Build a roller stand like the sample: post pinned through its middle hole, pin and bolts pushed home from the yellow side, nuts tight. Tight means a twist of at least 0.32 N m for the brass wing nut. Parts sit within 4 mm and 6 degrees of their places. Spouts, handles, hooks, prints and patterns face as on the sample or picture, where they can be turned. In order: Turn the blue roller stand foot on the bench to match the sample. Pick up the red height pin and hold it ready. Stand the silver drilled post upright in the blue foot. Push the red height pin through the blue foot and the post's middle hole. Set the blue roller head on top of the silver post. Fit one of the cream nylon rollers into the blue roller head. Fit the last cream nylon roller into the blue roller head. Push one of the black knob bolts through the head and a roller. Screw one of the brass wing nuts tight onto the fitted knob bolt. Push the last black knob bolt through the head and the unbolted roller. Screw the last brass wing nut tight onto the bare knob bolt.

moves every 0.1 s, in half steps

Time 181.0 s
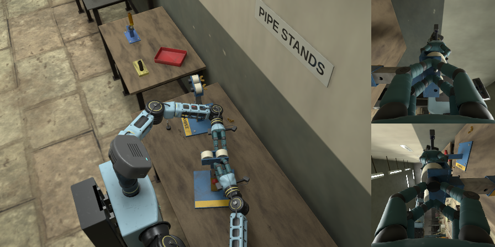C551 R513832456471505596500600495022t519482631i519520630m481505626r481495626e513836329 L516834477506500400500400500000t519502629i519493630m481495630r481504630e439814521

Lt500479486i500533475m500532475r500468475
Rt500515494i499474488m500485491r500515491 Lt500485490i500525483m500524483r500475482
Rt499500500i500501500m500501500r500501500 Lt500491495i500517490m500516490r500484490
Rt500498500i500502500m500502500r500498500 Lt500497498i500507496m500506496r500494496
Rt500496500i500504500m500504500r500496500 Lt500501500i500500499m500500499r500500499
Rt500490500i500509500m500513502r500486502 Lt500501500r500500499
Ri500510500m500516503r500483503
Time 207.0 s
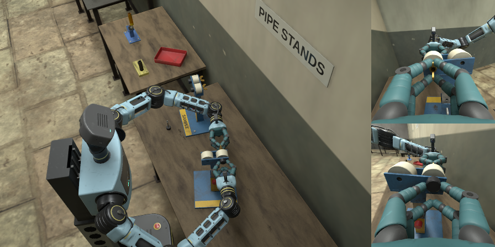C551 R517837456496518598599491506022t518482630i519519631m481504626r481495626e459842358 L516833480507500400401509493000t519506630i519493630m481493630r481507631e438818551

R490496503497500545500 L498498495503500456500
R484496503496500590500 L498498495507500413500
R480494503492500624500 L498498493508500382500
R480492503491500635500 L498500493509500372500
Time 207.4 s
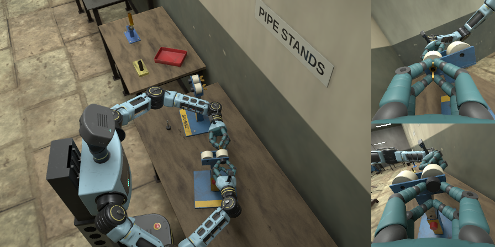C551 R516837456489516598595531505022t518482630i519519631m481504626r481495626e460840358 L516833480507500400411545494000t519506630i519493630m481493630r481507631e438820550

R482488504492498639500 L498500493510500370500
R484484503492498639500 L498500493510500368500e503518491
R488482504492498639500 L498500493510500368500
R490480503492498639500 L498500493508500367500
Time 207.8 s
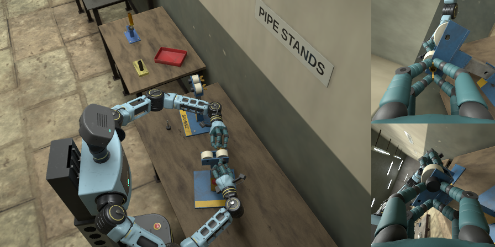C551 R513835456479507597542591502022t518482630i519519631m481504626r481495626e462838359 L516833480507500400468595498000t519506630i519493630m481493630r481507631e437823550

R494480504492500639500 L500500494508500367500
R499480504492500639500 L500500494508500367500
R502480505492498639500e504490495 L498500493510500370500t499477486i500539467
R505482504493498640500 L498498493510500370500
